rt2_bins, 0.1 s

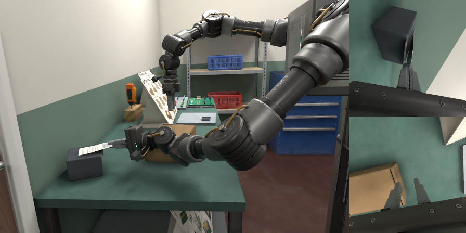R 620 -161 150, 0 0 -100, -3 -100 0, 30. L 753 188 90, 99 -5 -14, 14 -1 99, 0. Base. Camera 328 951 396, 24 -94 -24, -97 -23 -4

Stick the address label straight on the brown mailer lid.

0 128 128 128 128 128 128 186 121 126 143 128 129 126 254 128 128 128
